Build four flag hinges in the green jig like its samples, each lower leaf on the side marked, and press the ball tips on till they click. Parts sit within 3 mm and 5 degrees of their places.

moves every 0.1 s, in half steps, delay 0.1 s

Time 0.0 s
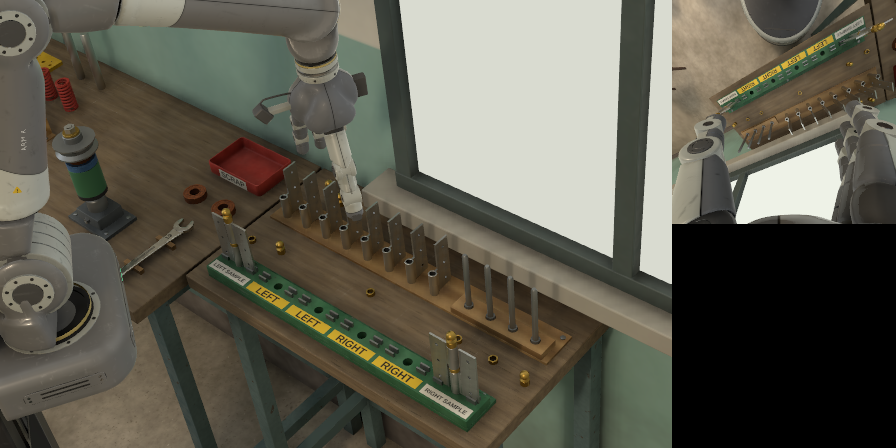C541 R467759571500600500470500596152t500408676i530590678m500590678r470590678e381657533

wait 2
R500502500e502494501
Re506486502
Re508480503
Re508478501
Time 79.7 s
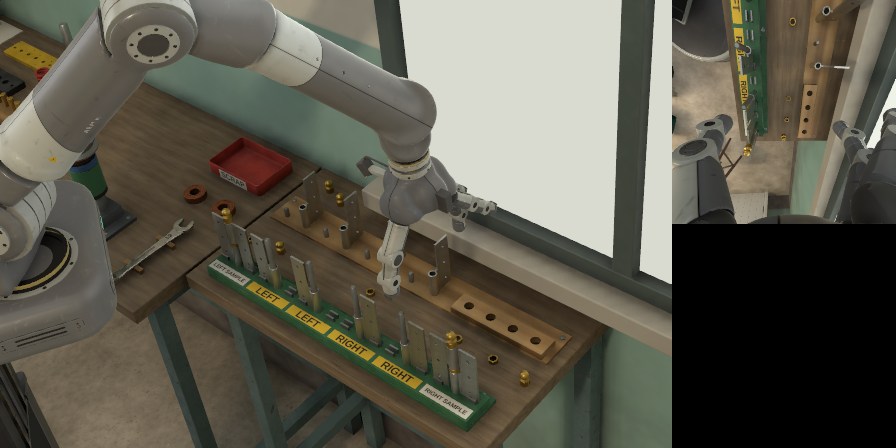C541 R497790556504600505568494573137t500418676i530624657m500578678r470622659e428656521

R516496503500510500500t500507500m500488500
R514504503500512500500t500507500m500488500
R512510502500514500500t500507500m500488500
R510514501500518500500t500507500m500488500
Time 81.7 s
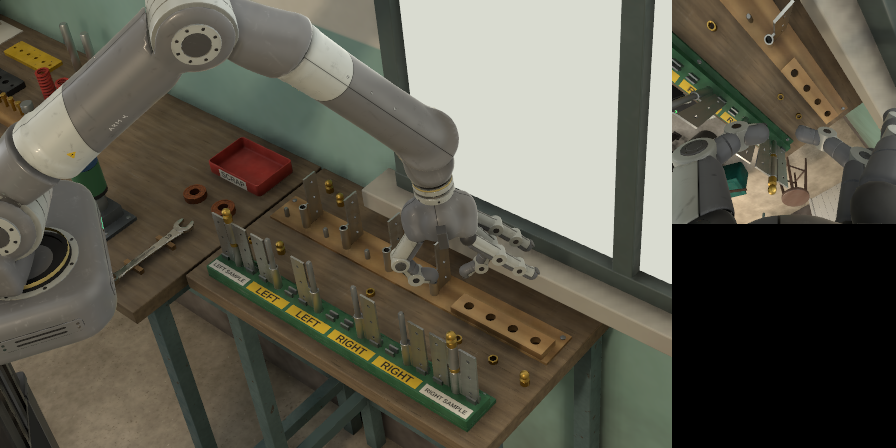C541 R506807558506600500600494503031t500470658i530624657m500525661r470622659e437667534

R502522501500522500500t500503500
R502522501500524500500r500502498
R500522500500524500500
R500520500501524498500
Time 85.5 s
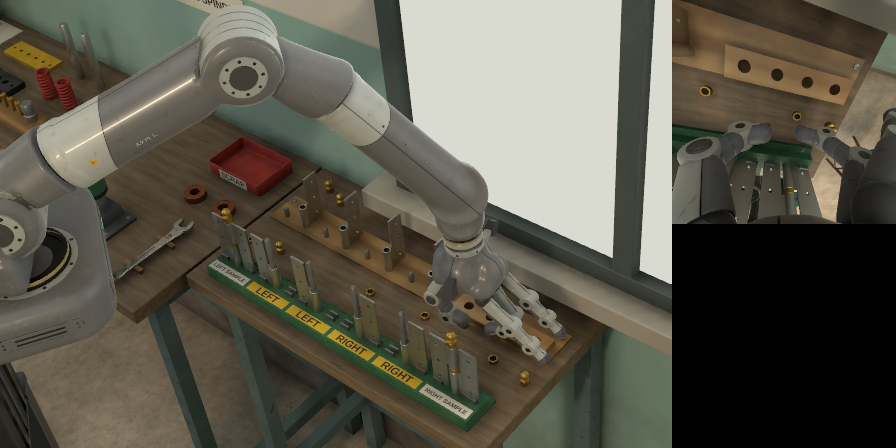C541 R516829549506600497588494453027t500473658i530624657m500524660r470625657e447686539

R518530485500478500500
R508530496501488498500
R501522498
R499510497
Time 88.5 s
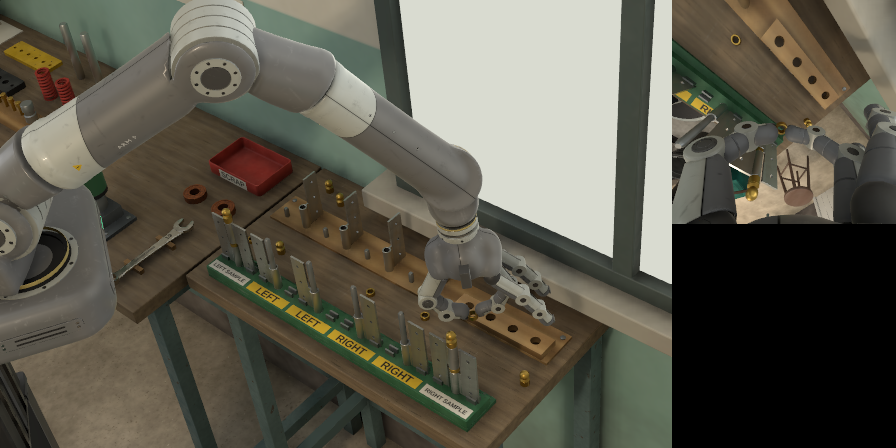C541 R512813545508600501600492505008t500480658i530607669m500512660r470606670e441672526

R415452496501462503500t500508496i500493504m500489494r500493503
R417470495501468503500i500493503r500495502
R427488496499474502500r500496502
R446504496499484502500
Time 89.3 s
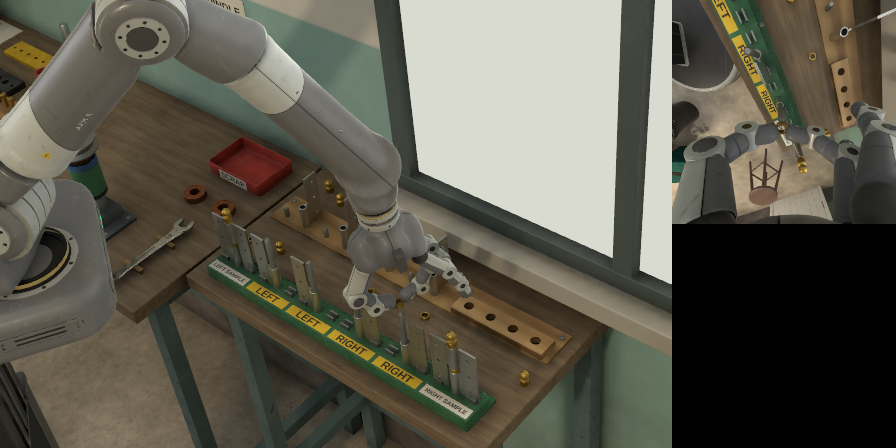C541 R486804543507600503592493539008t500481658i530595676m500512660r470595676e427655521

R500504500
hold
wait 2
R500500500
R502504501502500501500
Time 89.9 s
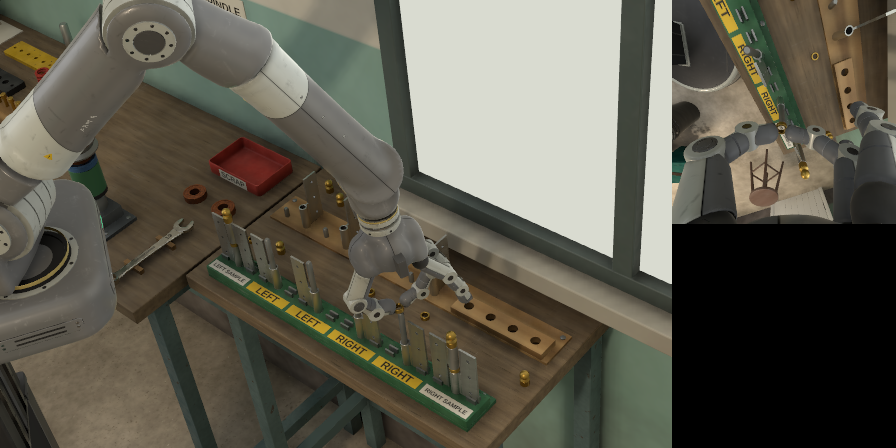C541 R485806543506600503592493539008t500481658i530595676m500512660r470594676e428656521

R504508501
R502510501
R500510500501500498500
R500508500
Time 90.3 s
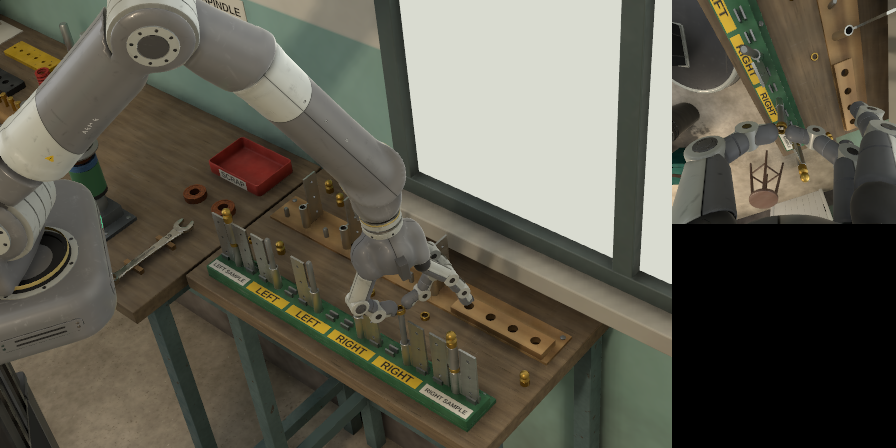C541 R486807544506600504592494539008t500481658i530595676m500512660r470594676e429657520

R500508500
R500510500
R500508500
hold
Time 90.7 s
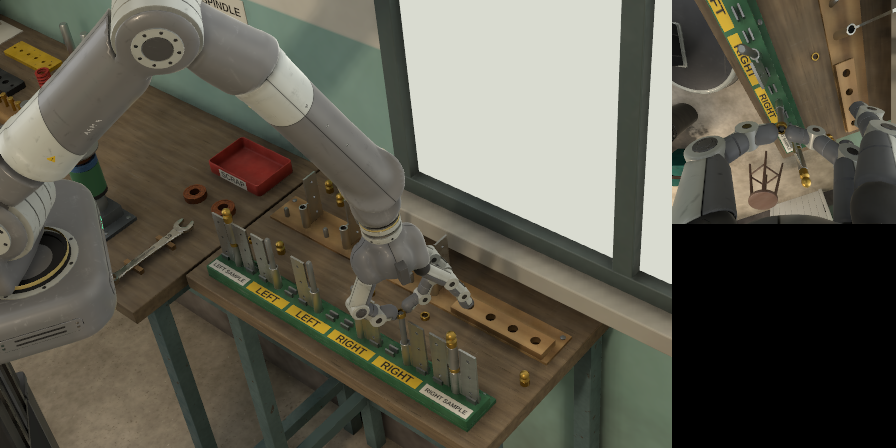C541 R486809544506600504592493539008t500481658i530595676m500512660r470594676e430658521

hold
hold
R500518500
R500536500
R500544500
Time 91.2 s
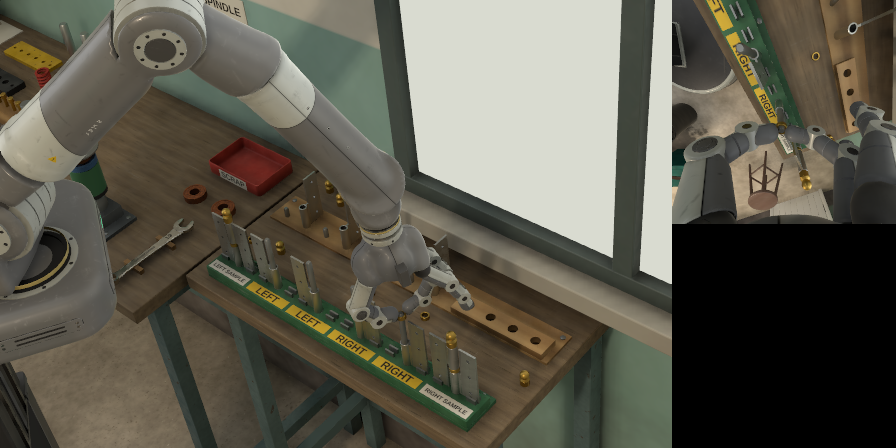C541 R486811544507600504592493539008t500481658i530595676m500512660r470594676e431659521

R500544500
R498536499
R500526500
R500518500
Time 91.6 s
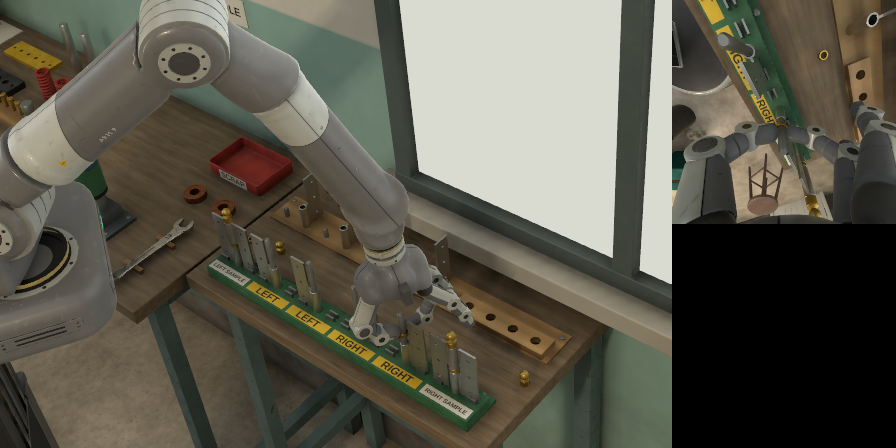C541 R486821544506600504592493539008t500481658i530595676m500512660r470594676e437666523

R500514500t500506497m500492496
R500508500t500502499m500497499
Rt500499500m500501500
Rt500497500m500502500
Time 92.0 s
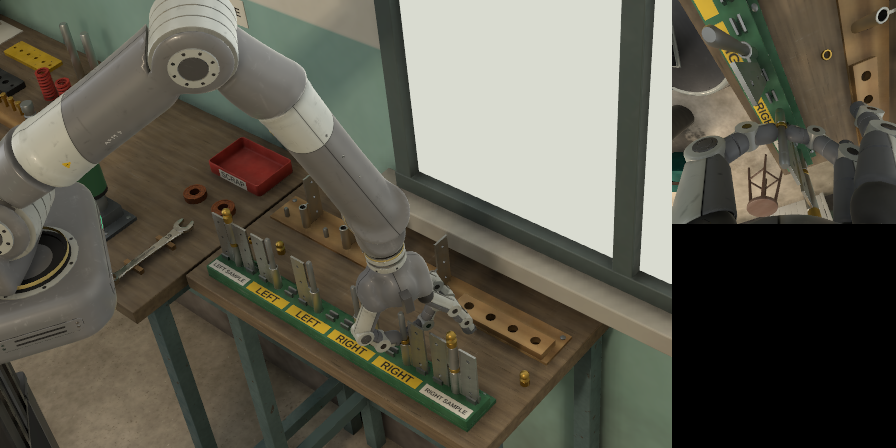C541 R486824544506600504592493539008t500481658i530595676m500512660r470594676e438668523

Rt500496500m500504500
Rt500495500m500505500
R500500500t500493500i500514493m500511500r500514493
Rt500496500i500517491r500520489
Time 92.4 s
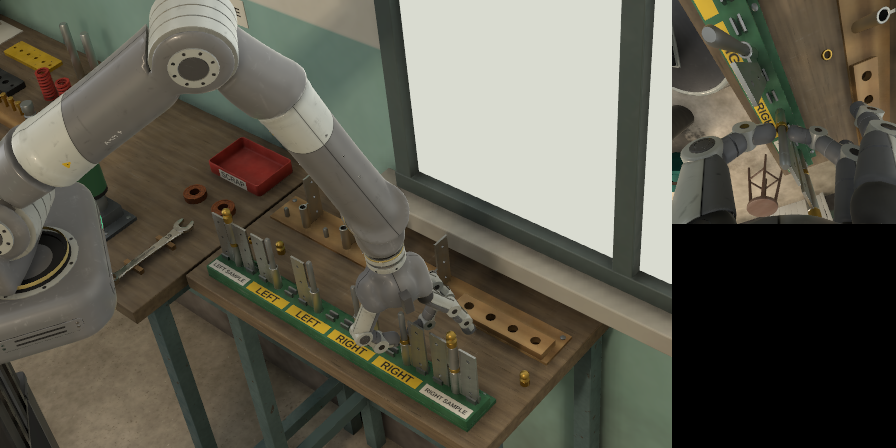C541 R486824544506600504592493539015t500477658i530595676m500515661r470594676e438668523

Ri500517490
Ri500516489r500514490
R500496500i500513490r500511491
R500476500i500509492r500509493
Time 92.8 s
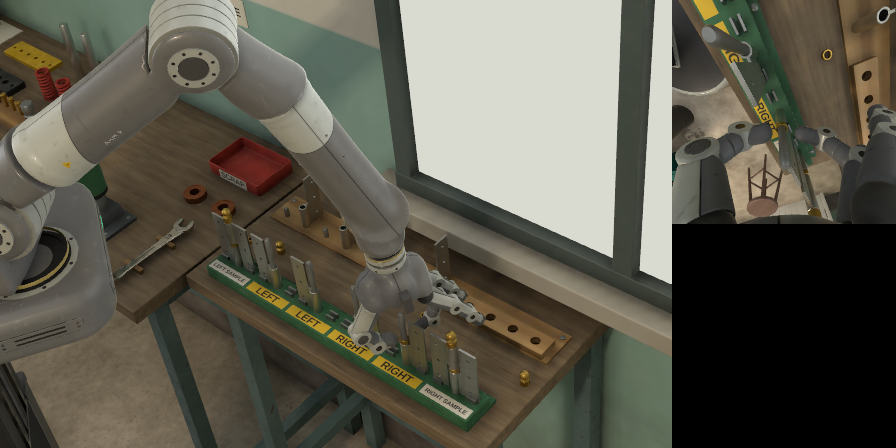C541 R486824544506600504592493539028t500473658i530615665m500524661r470614665e438668523

R500454500i500505496
R500440500r500503498
R496436505499496502500i500501499
R492444525499484502500
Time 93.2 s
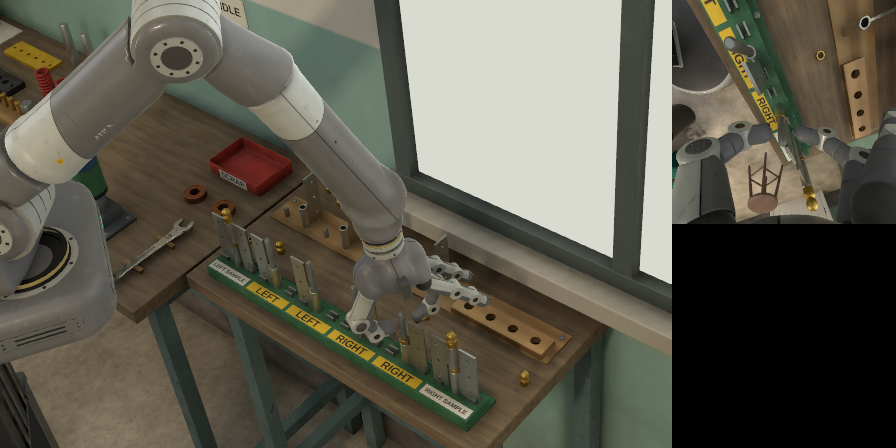C541 R486815544507600504592492539028t500473658i530625657m500524661r470624658e433662522

R486458542500470500500i500501499
R483472549500456500500i500503497
R482482551499446502500i500503497e495498490
R482488551499442502500i500504496
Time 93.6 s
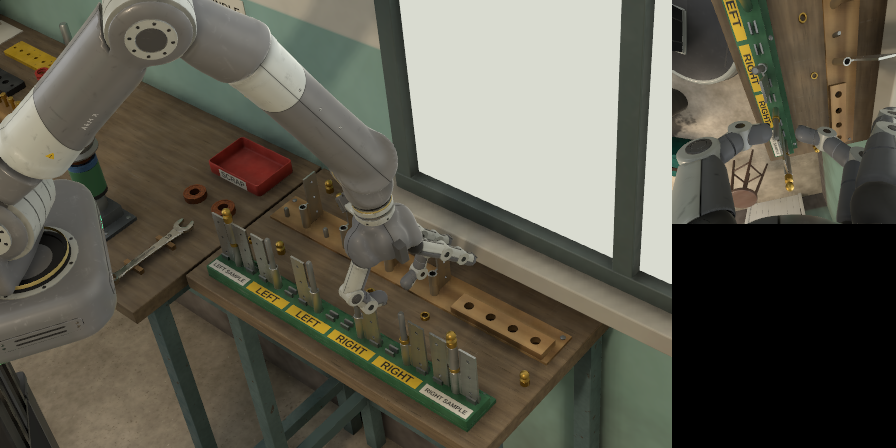C541 R483805552506600505581492558028t500473658i530622660m500524661r470624657e428656522

R484494552500442500500
R481498555500442500500
R481504555500442500500
R482508553500442500500
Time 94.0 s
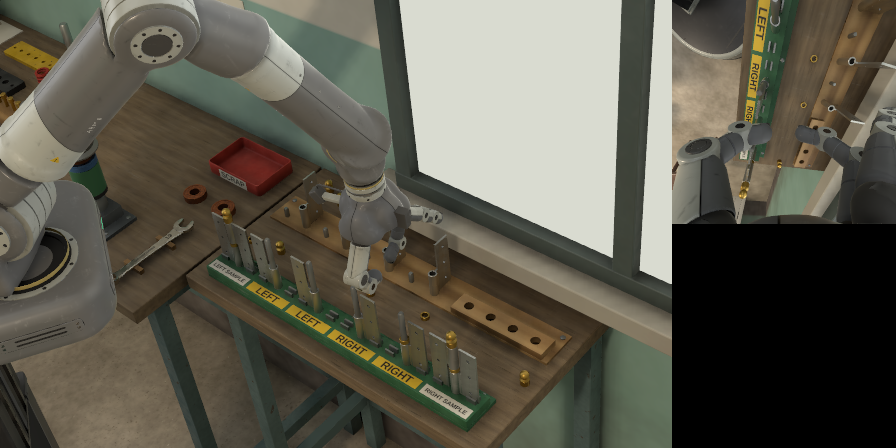C541 R479803563503600506547493588028t500473658i530621660m500524661r470624657e429657522

R482512551500442500500
R480518550502442501500
R483524549502444501500
R485528543500444500500
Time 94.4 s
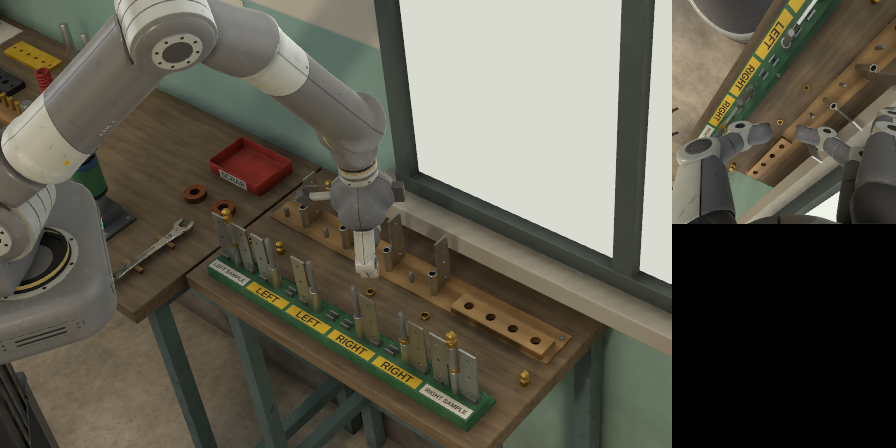C541 R475806575500600507502493600028t500473658i530621660m500524661r470624657e433661524

R486532542500442500500
R487538538500442500500
R489544532500444500500
R489548526501444498500
